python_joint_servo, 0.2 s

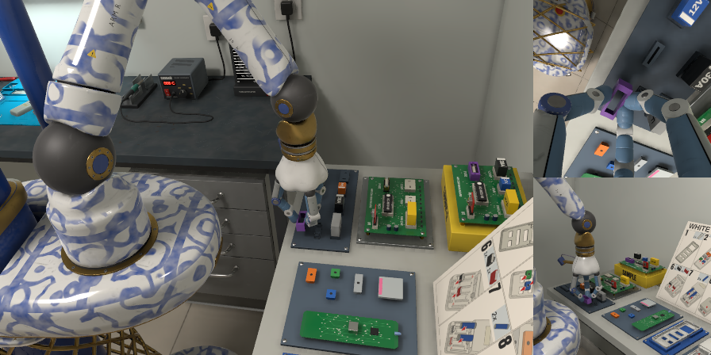R joints -67 36 -50 131 52 35 -17, 373 138 34, 1 1 -100, 99 -11 1, 9, tips 0 -19 146, 6 7 144, -5 7 142. Torso joints 521. Base. Camera 446 -527 629, -16 79 -59, 99 12 -11
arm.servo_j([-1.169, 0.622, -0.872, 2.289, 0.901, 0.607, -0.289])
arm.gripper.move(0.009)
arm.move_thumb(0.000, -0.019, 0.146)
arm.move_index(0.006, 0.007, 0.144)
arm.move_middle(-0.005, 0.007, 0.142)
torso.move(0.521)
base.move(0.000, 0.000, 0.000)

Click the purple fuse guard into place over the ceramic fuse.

arm.servo_j([-1.185, 0.668, -0.906, 2.140, 0.830, 0.722, -0.175])
arm.gripper.move(0.000)
arm.move_thumb(0.000, 0.002, 0.135)
arm.move_index(-0.005, -0.010, 0.133)
arm.move_middle(0.007, -0.004, 0.132)
base.move(0.000, 0.000, 0.001)
